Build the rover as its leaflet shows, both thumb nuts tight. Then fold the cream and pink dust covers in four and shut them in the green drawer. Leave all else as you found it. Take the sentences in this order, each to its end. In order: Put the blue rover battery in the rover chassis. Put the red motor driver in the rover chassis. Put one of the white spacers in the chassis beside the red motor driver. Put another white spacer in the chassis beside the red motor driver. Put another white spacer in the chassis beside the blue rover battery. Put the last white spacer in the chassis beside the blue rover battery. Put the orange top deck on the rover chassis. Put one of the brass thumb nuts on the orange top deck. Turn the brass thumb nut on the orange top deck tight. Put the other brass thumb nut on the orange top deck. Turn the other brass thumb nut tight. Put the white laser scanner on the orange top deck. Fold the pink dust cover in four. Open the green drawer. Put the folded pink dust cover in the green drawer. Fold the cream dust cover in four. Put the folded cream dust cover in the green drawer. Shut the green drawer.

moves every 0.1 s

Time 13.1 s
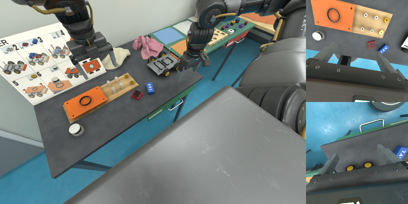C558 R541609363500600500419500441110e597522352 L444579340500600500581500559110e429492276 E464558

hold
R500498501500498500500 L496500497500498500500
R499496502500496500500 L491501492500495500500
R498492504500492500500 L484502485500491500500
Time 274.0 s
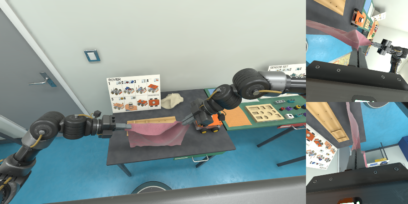C550 R533620321443582497505500400002e630548306 L471621315586546523545411512002e373614260 E495550

R502503490 L500502489
R503504485 L499504485
R504505482 L499505482
R504505480 L499505481
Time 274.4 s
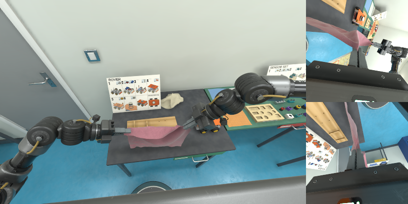C550 R534622315443582497505500400002e632549303 L471622310586546523545411512002e371615255 E495550

R504505480 L499506480
R505505481 L499506480
R504505482 L499505481
R503504484 L500504483
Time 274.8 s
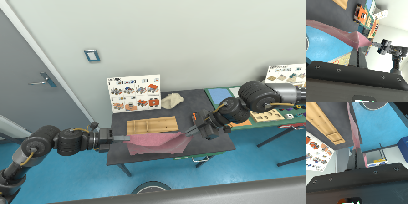C550 R536624308443582497505500400002e635552300 L470624302586546523545411512002e369616248 E495550

R503504488 L500503487
R502502492 L500503492
R501501496
hold
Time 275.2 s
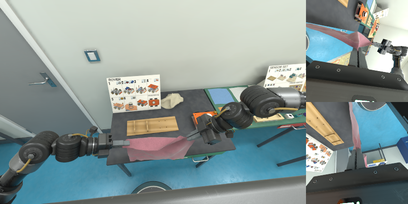C550 R537625304443582497505500400002e636553299 L470625298586546523545411512002e369616244 E495550

L499500500
hold
hold
hold
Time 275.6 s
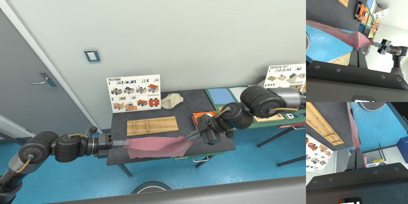C550 R537625304443582497505500400002e636553299 L470625298586546523545411512002e369616244 E495550

hold
R499500502 L500503501500500501500
R499500504 L500507502
R499501507 L500513503499500502500
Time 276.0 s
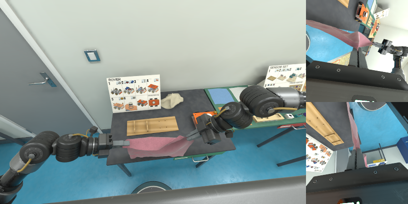C550 R537625304443582497505500400002e636553299 L470627298585547523545412512002e369617244 E495550

R499502510 L500518504499500502500
R499504512 L499520507499500503500
R499507513e496500505 L499520510499500503500
R499511515 L499518513499500503500
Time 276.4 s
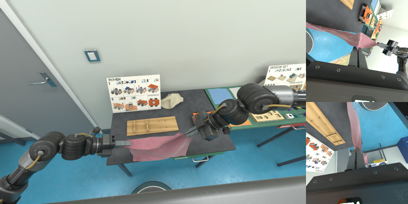C550 R536627309443582497505500400002e635553301 L470634301584550522548413513002e371619244 E495550

R499514517 L499516515499499503500
R498515517 L498515516500500503500
R498515517 L498516516500500503500
R499516518 L498516517499500503500
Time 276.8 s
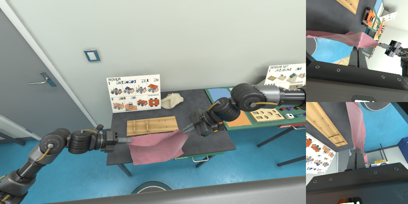C550 R535632315443582497505500400002e632556303 L469640307582553522551415513002e374620248 E495550

R499516518 L498515516499500503500
R498516517 L499515516499500503500
R498516517 L498515517499499504500
R498516517 L498515517499499504500
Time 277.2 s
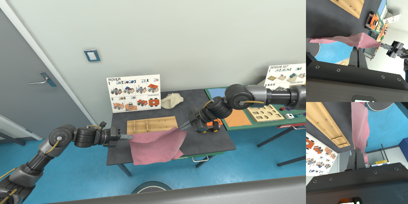C550 R535639323443582497505500400002e629559306 L469647314579557521555418515002e377621253 E495550

R499515518 L498515517500500503500
R499515517 L498516516500500503500
R498516517e490503509 L498515517499500503500
R498515518500500499500e488504510 L498514517499500503500
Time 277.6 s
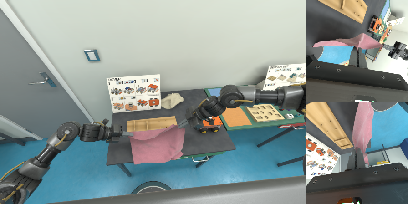C550 R534646331443582497505500400002e625562309 L468654321577560521558420516002e380621258 E495550

R498514519e487506510 L498514517499500503500
R498515518500500498500 L498514517500500503500
R499515518 L499512518500500503500
R499514518500500498500 L498512518499499503500
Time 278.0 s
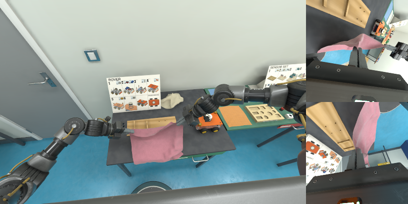C550 R533652338444583497506500400002e620565313 L467659329575563520561422516002e384621263 E495550

R499514519 L498512518499499503500
R498514519501500498500 L498513518
R498514518501500498500 L498513518500500502500
R498515518500500498500 L498513517499500503500
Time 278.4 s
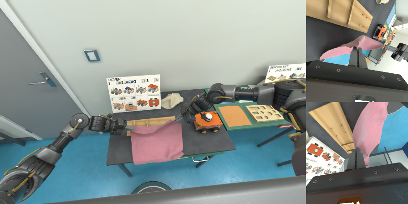C550 R533658346446584497506500400002e614568317 L467665336573565520563424517002e387620269 E495550

R498515518500500498500 L498512517499500503500
R498514519 L498512518500500503500
R498513519501500498500 L499512518500500503500
R498514518 L498512516
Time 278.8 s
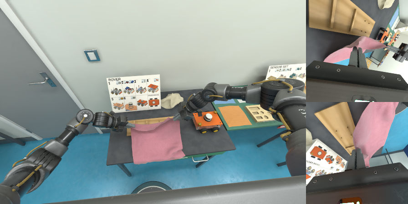C550 R532664354448586497506500400002e607571320 L466670343570568519566427518002e391619276 E495550

R499513516500500498500 L498511515499500502500
R499510512 L499509512499500502500
R499505508 L499505508
R500503504 L499502503
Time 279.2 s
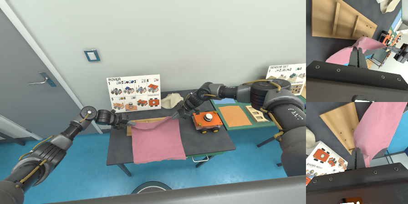C550 R531668359450586497506500400002e601573322 L466674348569570518568429518002e394617280 E495550

L500500501
hold
hold
hold
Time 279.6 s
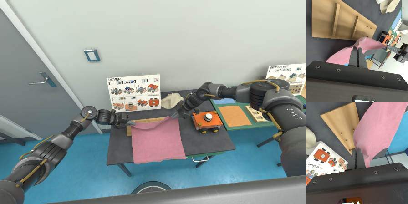C550 R531669360450586497506500400002e601573323 L465674349569570518568429518002e394617281 E495550

hold
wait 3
R500500501 L499500501
R500501503 L499501503
R499502506 L500502506
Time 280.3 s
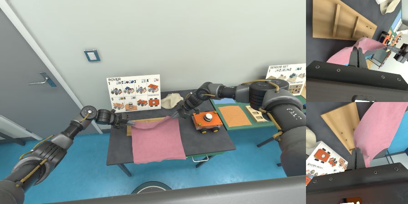C550 R531669360450586497506500400002e600573323 L465674349569570518568429518002e394617281 E495550

R499503508 L500503508
R499503510 L499503510
R499503510 L499503511
R499503510 L499503510
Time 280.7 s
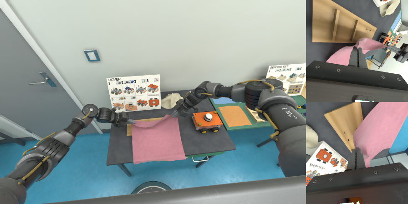C550 R531670364450586497506500400002e597574324 L465675353569570518568429518002e397615285 E495550

R499503509 L499503508
R499502506 L499502507
R500501504 L499501505
R501501502
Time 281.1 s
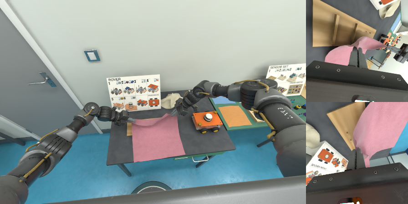C550 R531671367450586497506500400002e594575325 L465676356569570518568429518002e398614287 E495550

L500500500
hold
hold
hold
R500500497500498499500 L501499497500500501500
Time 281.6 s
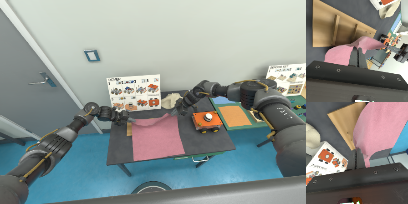C550 R531671367450586497506500400002e594575325 L465676356569570518568429518002e398614287 E495550

R501500494501496497500e498493503 L501499493
R503499489501492496500 L501498487500501502500
R504499484501489495500 L501496483500501502500
R504500480501487494500 L502495480499502503500
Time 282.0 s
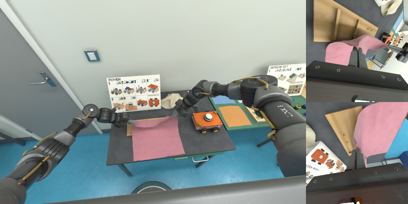C550 R532672362456589493518501402002e594572326 L465675351567572518570431518002e396616284 E495550

R505500480502486493500 L503496478499502503500
R505499480502486493500 L503496478499502503500
R505500479502485492500 L502496477499502503500
R504501480502486493500 L503497478499502502500
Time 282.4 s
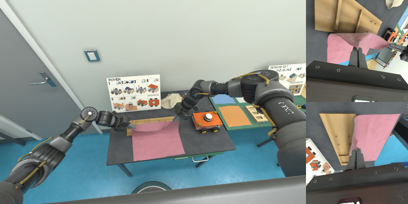C550 R534672353468594488538501407002e592568328 L466674342564575515573434517002e393618279 E495550

R505503480502487493500 L503500478499502502500
R505505481503488494500 L502503479499502503500
R505508480503488495500 L503506479
R504510480503489495500e495499502 L503509479500502502500
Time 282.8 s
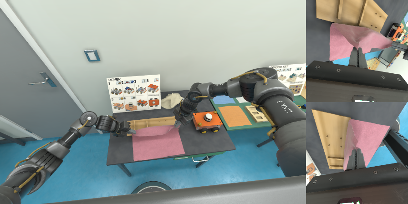C550 R536674345477597487553501415002e591567328 L467675333562577513576437516002e391620274 E495550

R504511481503489495500e494499502 L503509479500502502500
R504511481504489495500 L502510480499501503500
R504511481504490495500e498507499 L502510480499501503500
R505511481503490495500e500512497 L503510480
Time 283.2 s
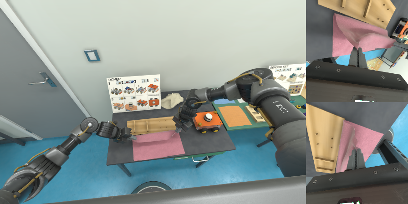C550 R538679338486598489565501424002e590567329 L469679325560580511578439514002e391623269 E495550

R504511482503490496500 L503510480500502502500
R504510482503490496500 L503510480500502502500
R503509483503491496500e498509498 L503509482500501502500
R503507487503493497500e501510497 L502506487499501502500
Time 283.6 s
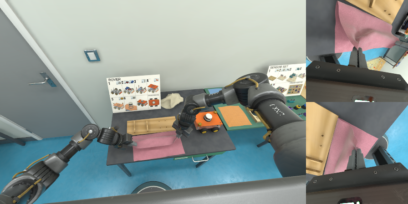C550 R539683330493599492575500434002e589572328 L470683317558581510580442513002e390625264 E495550

R502505492502495498500e502509497 L501504492
L501502496
R501501499
hold
hold
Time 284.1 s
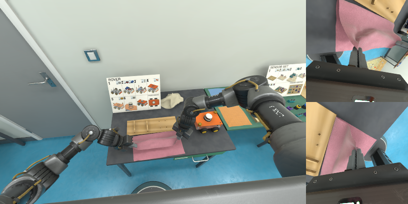C550 R539684329494600493577500436002e589574327 L470684315557582509581442513002e390625263 E495550

hold
hold
R500501499 L500501499
R500504497501500499500 L500503497
R501507495501499499500 L500507494
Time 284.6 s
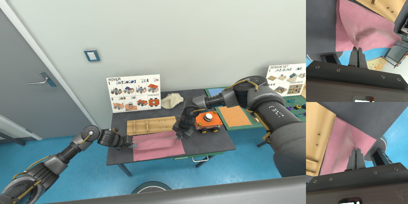C550 R539684329495600493577500436002e589574327 L470684315557582509581442513002e390625263 E495550

R501509493502499499500 L501509493
R501511491502499499500 L501510491501500501500
R501513490502499498500 L501511491501501501500
R501513491502499498500 L501512490500501501500
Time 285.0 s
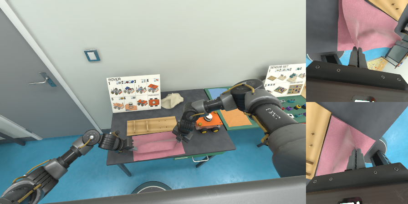C550 R540689325497600496578500437002e588578326 L470688312557582509581443512002e391627259 E495550

R501513491502499498500 L500512491
R501513491502499499500 L501512491
R501513491502499499500 L501512491500500501500
R501514492502499499500 L501512492
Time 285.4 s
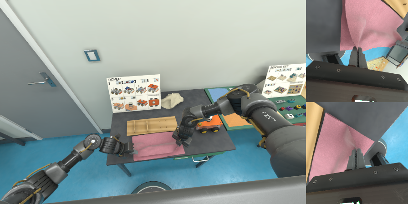C550 R540694321499600498578500438002e587583325 L471694308556582508581443512002e391628256 E495550

R501514494502499499500 L500512493
R501515495 L500513495
R500515497e501516491 L500513497
R501515497e502516491 L500513497
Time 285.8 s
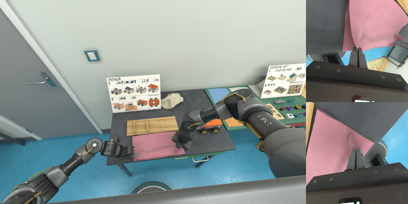C550 R541701320500600500579500439002e586588322 L471699306556582508582443512002e393630254 E495550

R502513498e499512494 L500511497
R501509499e500508496 L500509498
R500506499e499505498 L500505499
Re499503499
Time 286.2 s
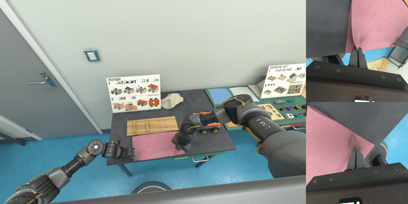C550 R541705319500600500579500438002e586592320 L471703305556583508582444512002e393630253 E495550

R500501500 L500501500
hold
L500500500500501500500
hold
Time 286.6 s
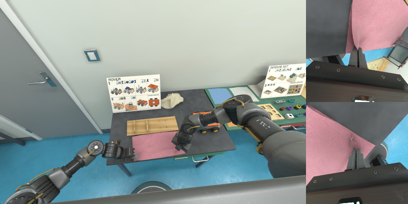C550 R541705319500600500579500438002e586592320 L471703305556583508582444512002e393630253 E495550

hold
L500500500
R500500499500500500528 L500500500500500500516
R502500498
